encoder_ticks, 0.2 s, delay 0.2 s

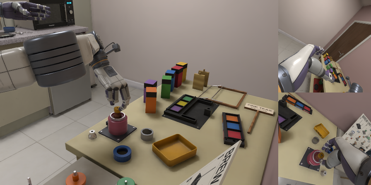R joints 113 52 -116 94 76 -107 133, 547 -403 113, 1 -1 -100, -10 -99 1, 34, tips 15 22 125, 24 71 125, 6 71 125, -10 40 66, -21 39 59. L joints 57 16 -15 116 42 -75 92, 587 49 386, 28 -94 -17, -96 -27 -6, 96, tips 15 12 123, 21 -106 124, 4 -106 125, -13 -107 122, -28 -104 102. Torso joints 590. Camera 30 -847 471, 75 51 -42, 57 -82 2
3329,2635,732,3122,2914,826,3557,34,15,22,125,24,71,125,6,71,125,-10,40,66,-21,39,59,2694,2234,1875,3367,2529,1194,3089,96,15,12,123,21,-106,124,4,-106,125,-13,-107,122,-28,-104,102,590

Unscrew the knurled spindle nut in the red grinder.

3296,2614,735,3084,2940,813,3623,20,15,31,125,24,64,126,6,64,125,-10,40,66,-21,40,59,2694,2234,1875,3366,2529,1194,3089,96,15,12,123,21,-106,124,4,-106,125,-13,-107,122,-28,-104,102,590
